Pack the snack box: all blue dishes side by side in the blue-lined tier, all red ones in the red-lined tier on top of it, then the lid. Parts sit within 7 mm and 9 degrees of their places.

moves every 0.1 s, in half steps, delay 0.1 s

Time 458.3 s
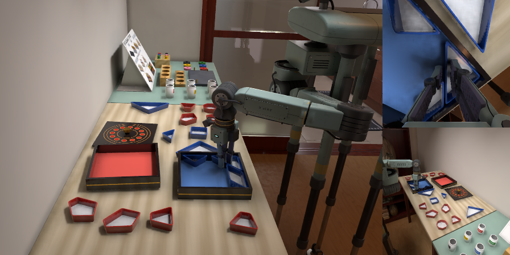C525 R534645498507600507567490573018e615589464

R500484500
R500464500
R500436500
R496418505500498500500
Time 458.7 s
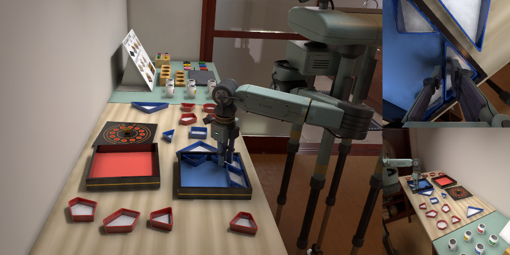C525 R534639498507600507567490574018e615585464

R471430533499488502500
R444454562497476501500
R428480577495460502500
R425492580494446504500
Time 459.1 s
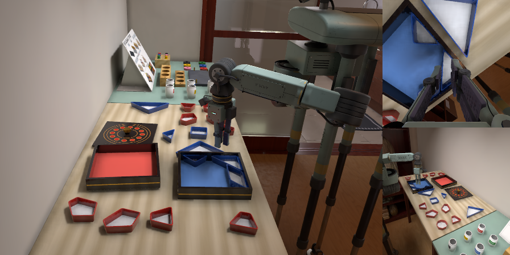C525 R528627504505600506560492579018e607577465

R426498578493438506500
R425500580493436506500e393472516
R428502579492438503500e382500515
R425502580492436503500e375504525
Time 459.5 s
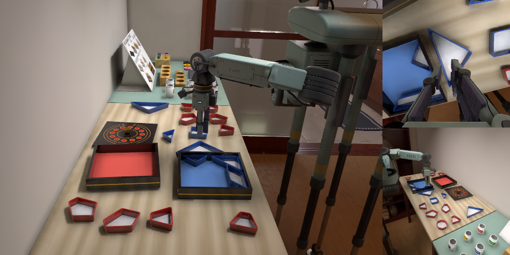C525 R510625524501600501516499599018e578566469

R428502579493436501500e375508536
R426504582493436501500e379502547
R427514580491438500500e379512556
R428520579492438498500e388510564
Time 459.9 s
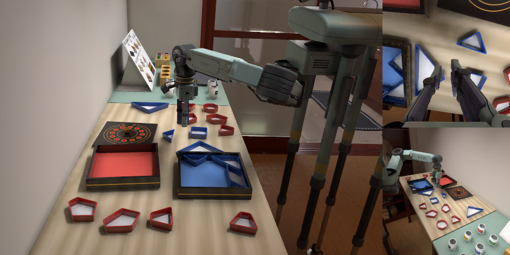C525 R494626541502600495469505595018e551568479

R436536569495448497500e408508563
R447548557494460499500e428510554
R469550534497476501500
R487542514
